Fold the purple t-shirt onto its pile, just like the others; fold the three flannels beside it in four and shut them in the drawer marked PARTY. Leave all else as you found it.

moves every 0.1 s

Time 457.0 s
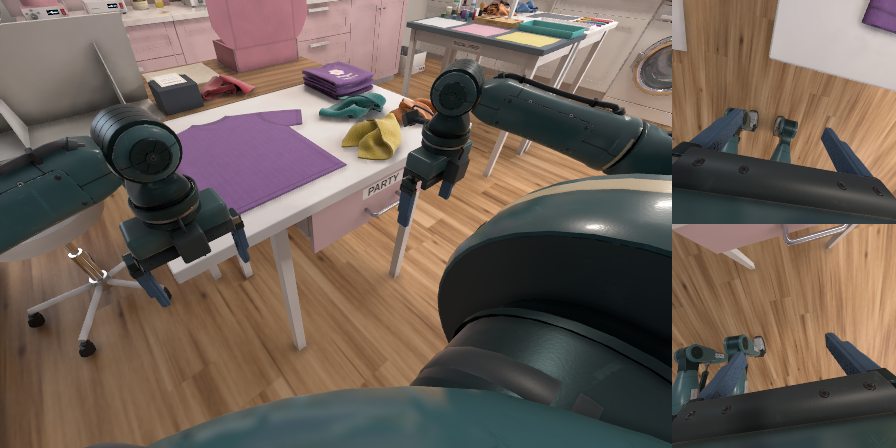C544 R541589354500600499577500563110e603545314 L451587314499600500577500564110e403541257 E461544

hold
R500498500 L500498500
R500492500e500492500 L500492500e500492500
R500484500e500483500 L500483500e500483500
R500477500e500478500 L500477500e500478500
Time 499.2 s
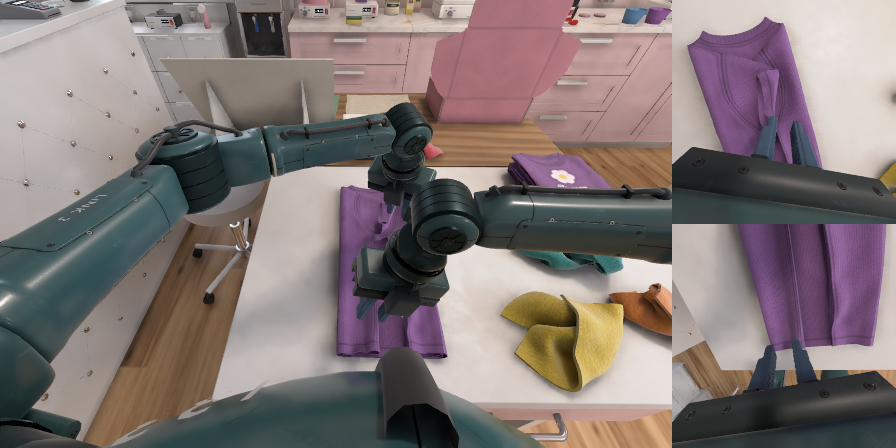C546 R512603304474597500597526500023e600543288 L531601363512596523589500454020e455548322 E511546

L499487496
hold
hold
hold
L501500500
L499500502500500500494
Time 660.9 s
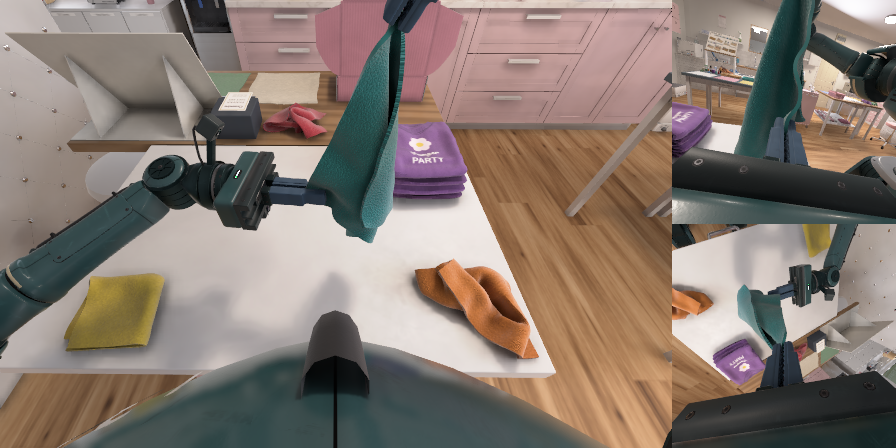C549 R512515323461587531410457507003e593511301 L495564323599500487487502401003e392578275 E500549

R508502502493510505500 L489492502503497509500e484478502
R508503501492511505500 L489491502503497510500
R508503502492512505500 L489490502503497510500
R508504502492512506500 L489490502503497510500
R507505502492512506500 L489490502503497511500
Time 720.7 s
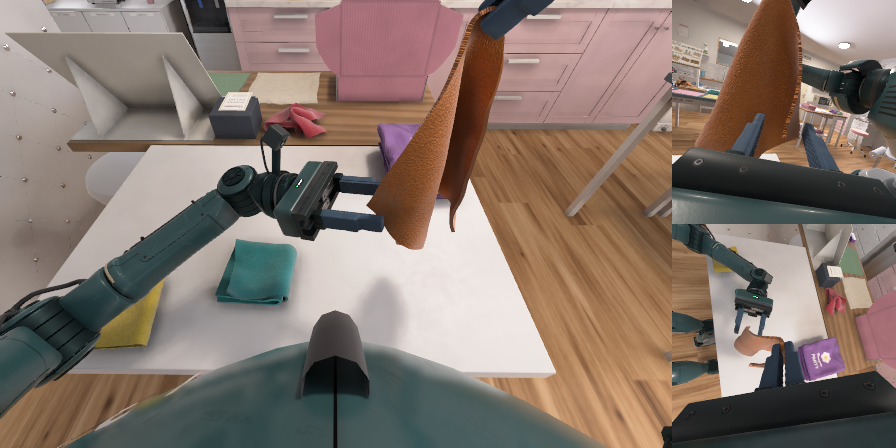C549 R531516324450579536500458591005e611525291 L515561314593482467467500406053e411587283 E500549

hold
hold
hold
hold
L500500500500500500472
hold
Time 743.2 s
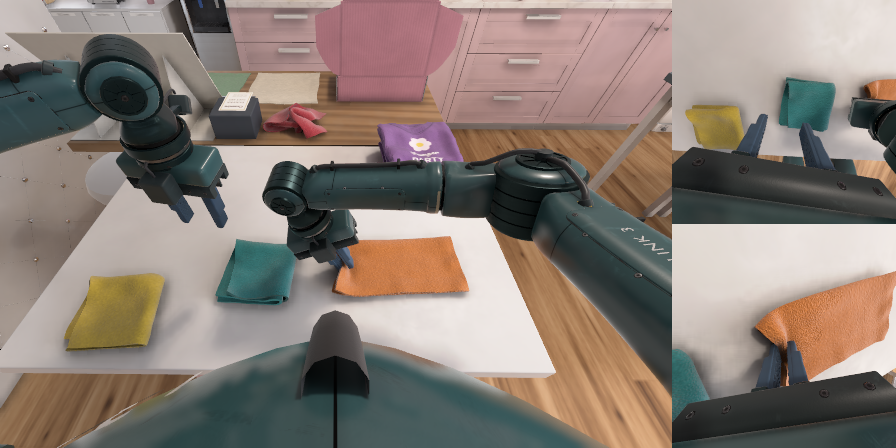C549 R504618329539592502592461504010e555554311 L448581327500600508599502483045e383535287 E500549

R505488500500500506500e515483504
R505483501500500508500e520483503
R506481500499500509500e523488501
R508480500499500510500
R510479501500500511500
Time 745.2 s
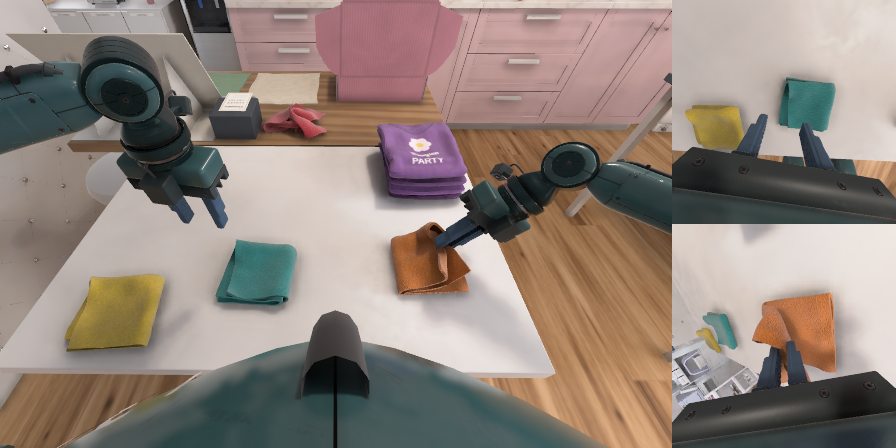C549 R548605331435576497576565503009e623553271 L448581327500600508599502483045e383535286 E500549

R514513501499500515500
R512512501500500514500
R511511501500500513500
R509510500500500511500
R507509500499500510500
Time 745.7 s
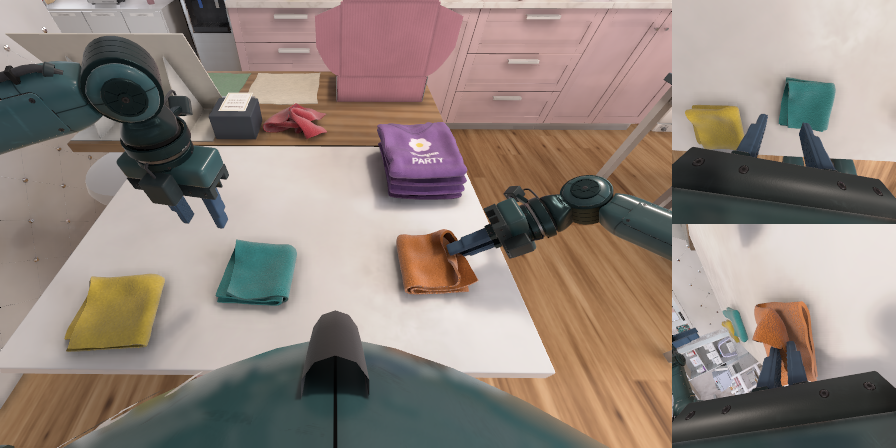C549 R553611331420560497560580503009e624558266 L448581327500600508599502483045e383535286 E500549

R504506500
R501502500500500502500
hold
hold
R499498500500500500510
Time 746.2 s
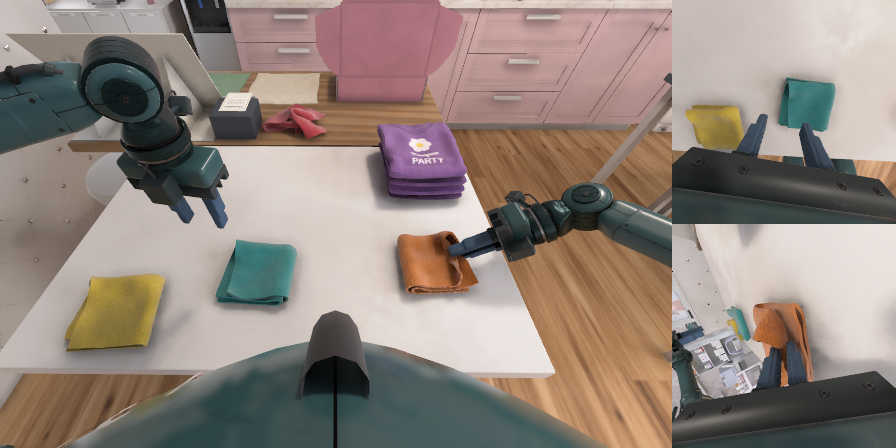C549 R554612331417556497556583502011e624559265 L448581327499600508599502483045e383535286 E500549

R498497500500500500512
R497496500
R497496499
hold
R501499500
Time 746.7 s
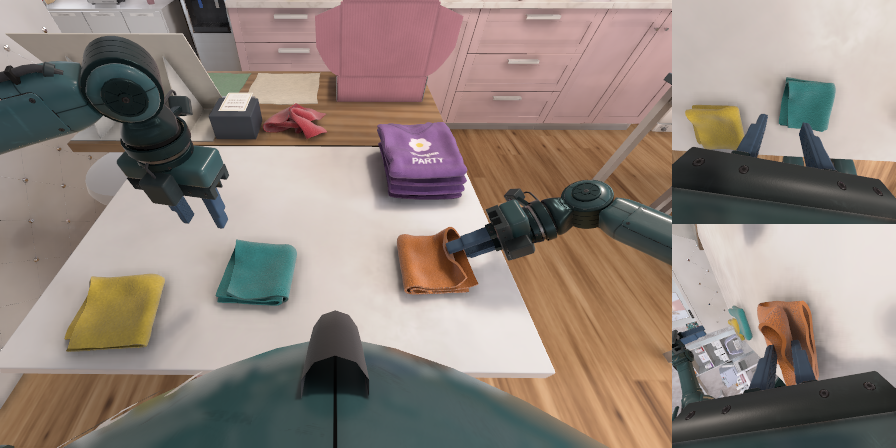C549 R553611331417556497556583502021e624559265 L448581327499600508599502483045e383535287 E500549

R508499501
R516498501
R520496501
R521494501500499499506
R518493501500500495500
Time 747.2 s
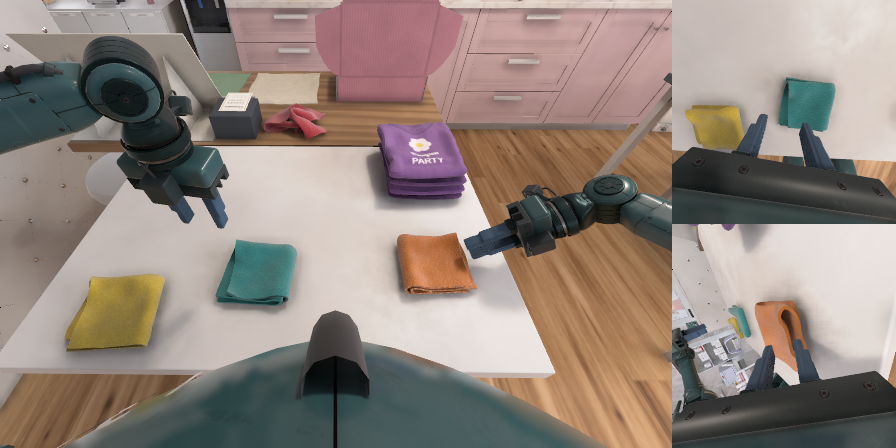C549 R562608332418557496557582503027e625557264 L448581327499600508599502483045e383535286 E500549

R514490500500500491508
R510487499500500488500
R508485499501501485505
R505486499501500486500
R502487499500500489500
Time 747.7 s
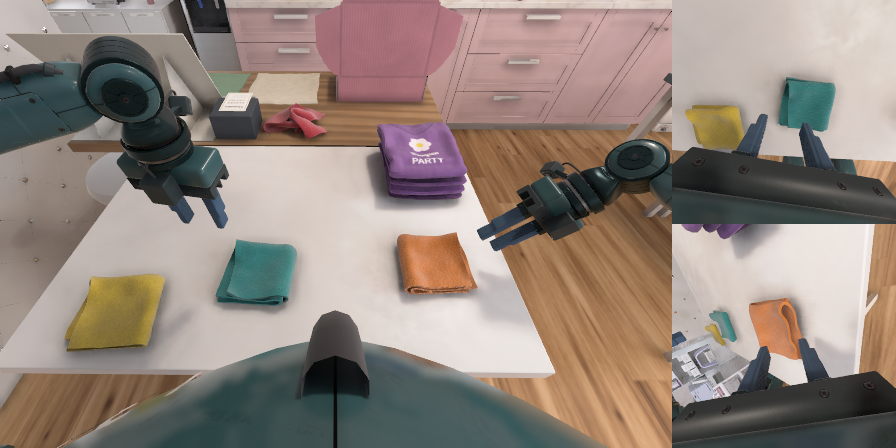C549 R567602332432573497573568503040e628550262 L448581327499600508599502483045e383535287 E500549

R500493500500500494500
hold
R500500500
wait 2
B498502500
B494507500
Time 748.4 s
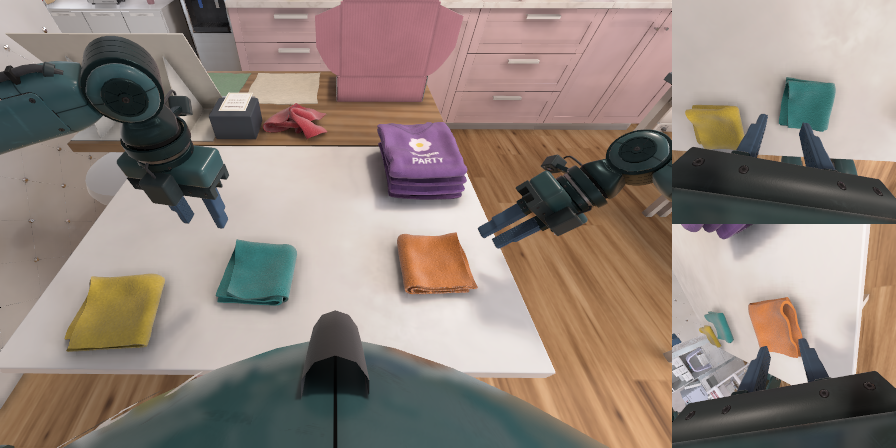C549 R567600331436577497577564503040e628549262 L448581327499600508599502483045e383535286 E500549

B489512500
B485517500
B480522500
B477526501
B474530501
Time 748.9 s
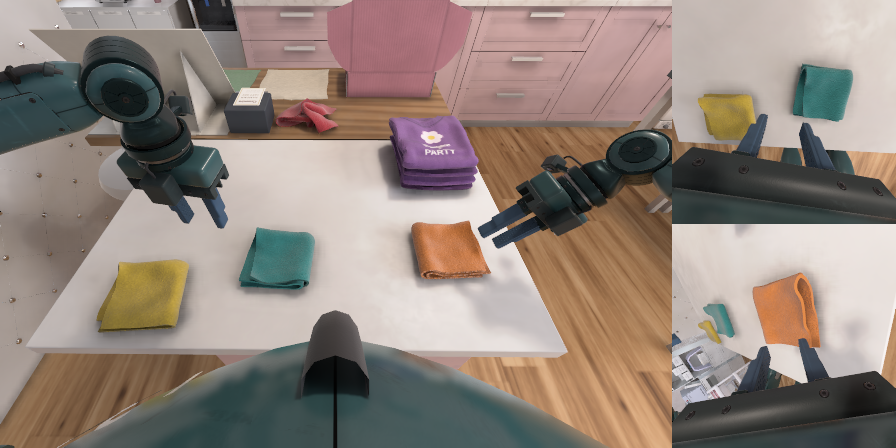C549 R567600331436577497576564503040e628549263 L448581327499600508599502483045e383535286 E500549

B472533500
B470534500
B469535501
B469536501
B469536500
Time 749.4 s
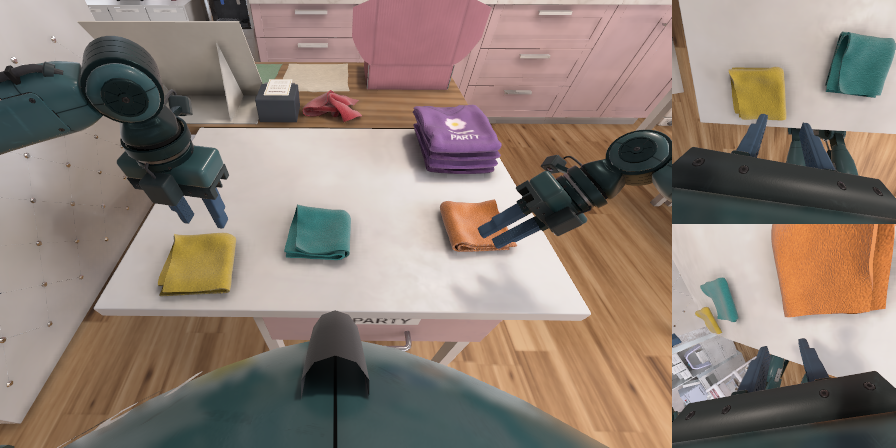C549 R567600331436577497577564503040e628549263 L448581327499600508599502483045e383535287 E500549

B469535500
B470534500
B473531501
B476529501
B479524500
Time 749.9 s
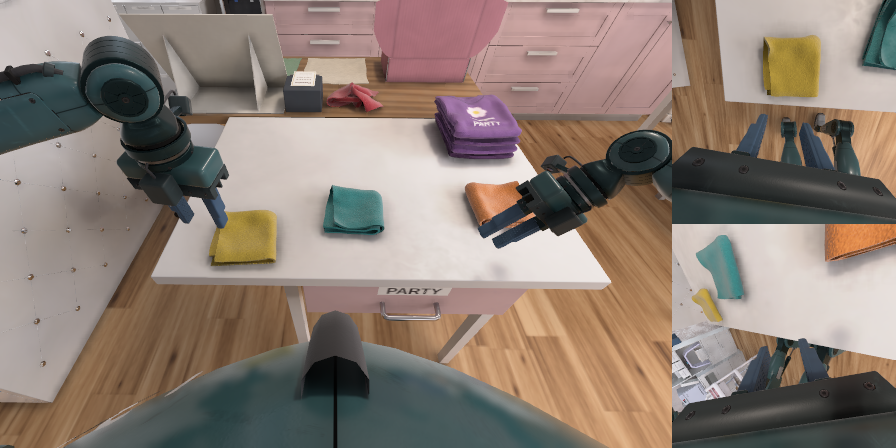C549 R567600332436577498577564503040e628549263 L448581327500600508599502483045e383535287 E500549

B482521500
R501500500 B486516500
B491511500
B495505500
L501500501500500500500
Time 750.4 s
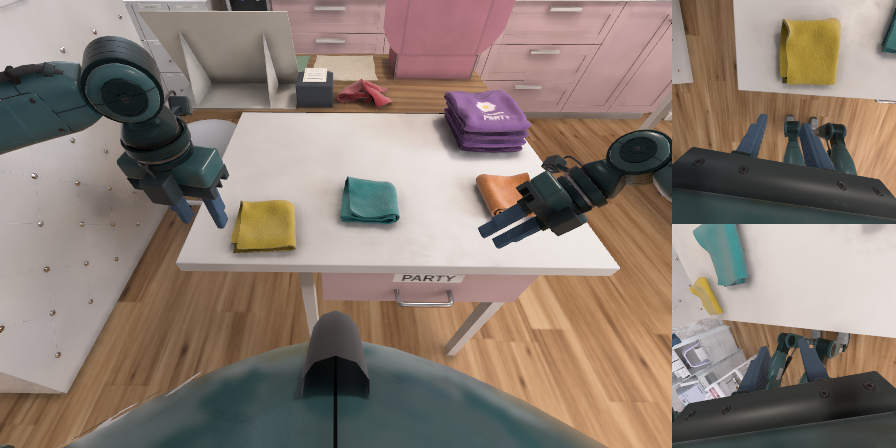C549 R567600331436577497577564503040e628549263 L448581327500600508599502483045e383535287 E500549

hold
hold
hold
hold
hold
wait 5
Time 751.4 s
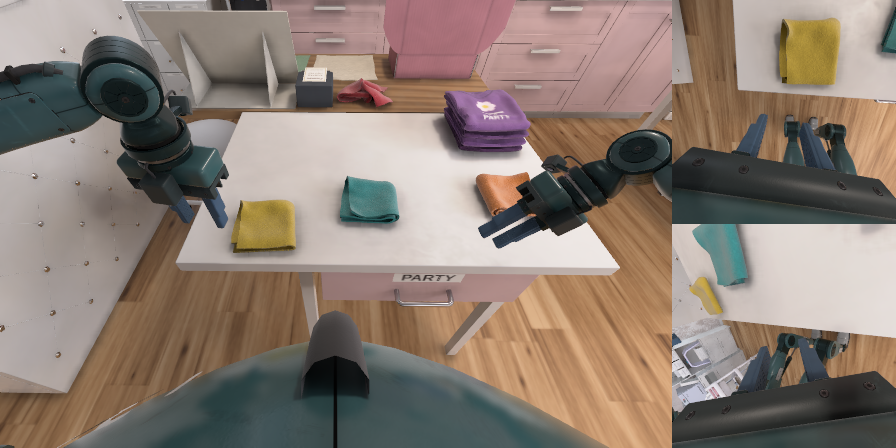C549 R567600331436577497577564503040e628549263 L448581327500600508599502483045e383535286 E500549

Re499506499
Re498512498
Re497515498
Re496515499
Re495517498
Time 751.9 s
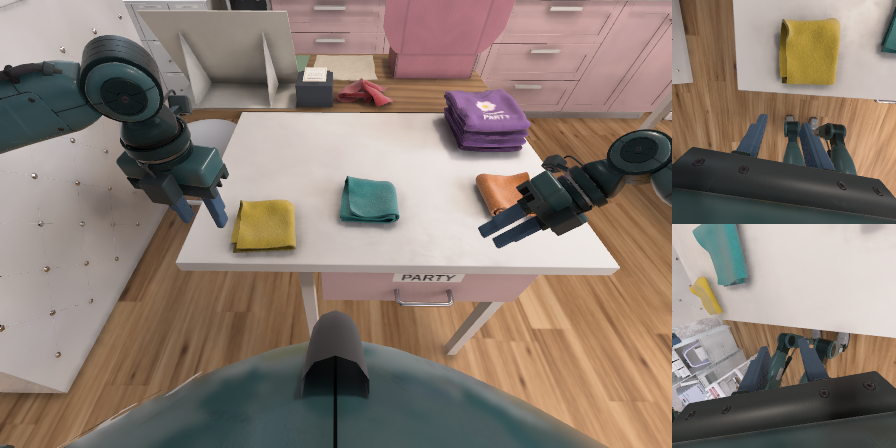C549 R567600331436577497576564503040e627555262 L448581327500600508599502483045e383535286 E500549

Re495517498
Re494519499
R501500500e492521499
Re490522499
Re489522500
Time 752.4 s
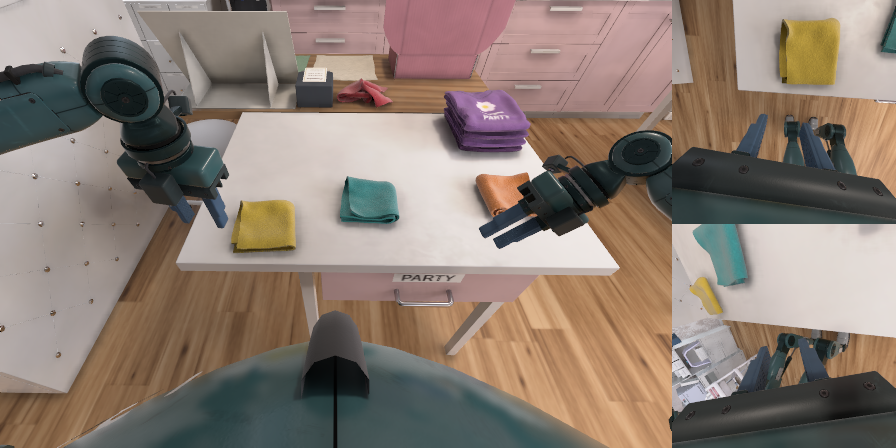C549 R567600331435576497576565503040e623566261 L448581327500600508599502483045e383535286 E500549

Re488523500
R501500496500503501500
R502501489500506503500e504504482
R503503485501508504500e509498473
R502504483500509505500
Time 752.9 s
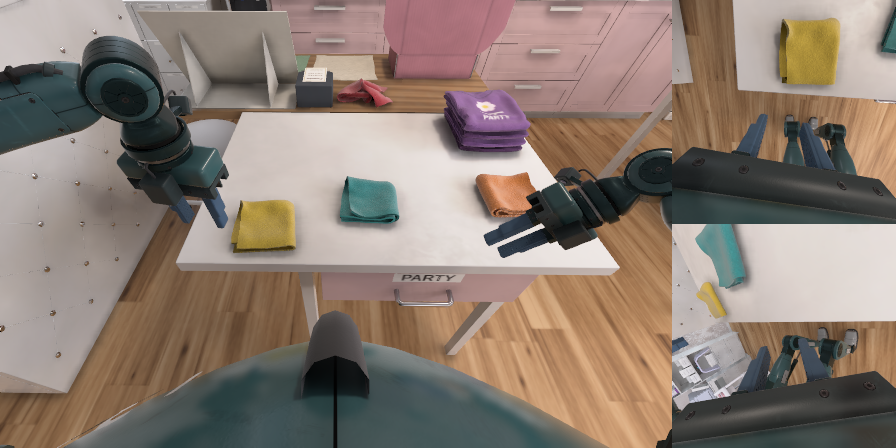C549 R568601327432573504573568496040e622571254 L448581327500600508599502483045e383535286 E500549

R502505482500510506500
R502507482500511507500
R501508482500512507500
R500510483500513507500
R499513484500513508500
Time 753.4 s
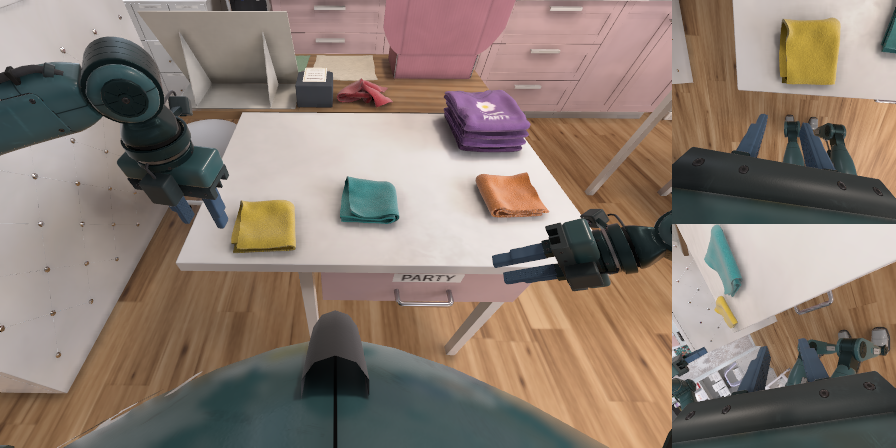C549 R569605317426564521561577481040e626568235 L448581327500600508599502483045e383535286 E500549

R499517484500514509500
R499521484500515509500
R499524484500516508500
R499527487501516508500e478517464
R498528490501515509500
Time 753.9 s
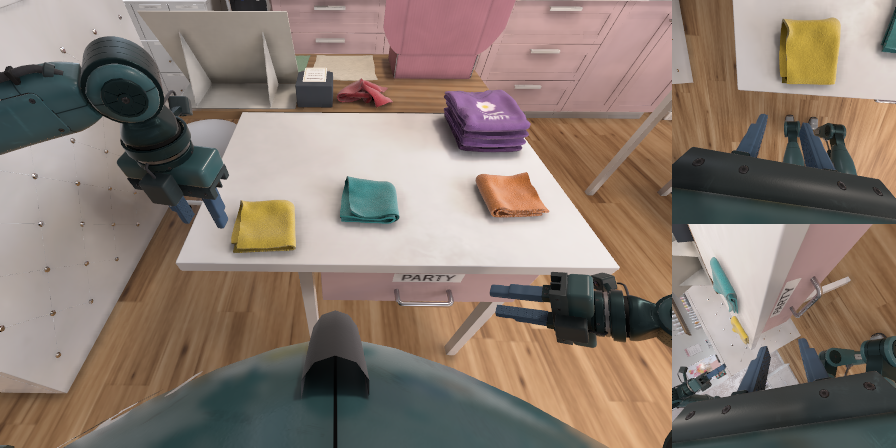C549 R568618309426552543540585467040e617576213 L448581327500600508599502483045e383535286 E500549

R498530494500515509500
R497531498500516509500
R494533504500516509500
R491535510500515508500
R489536515500514508500
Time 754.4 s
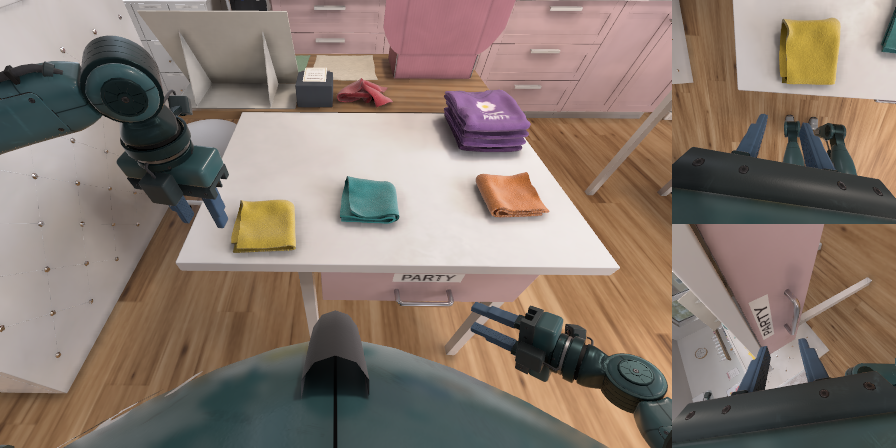C549 R565636311434540564514590459040e601589204 L448581327500600508599502483045e383535286 E500549

R487534517500514507500
R485528517500512506500
R484522518500509505497
R484516520500505503500
R484512520500502501496
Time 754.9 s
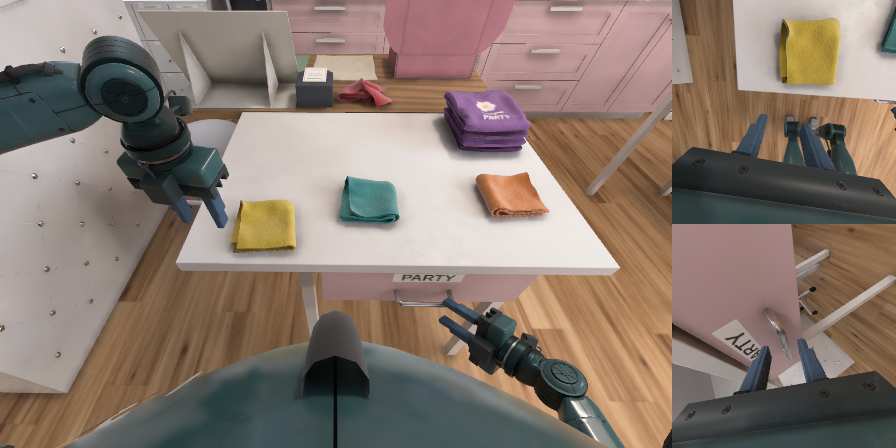C549 R556649321442534574499591458036e585601210 L448581327500600508599502483045e383535286 E500549

R485509520
R486507519
R491504513
hold
R500500500
hold
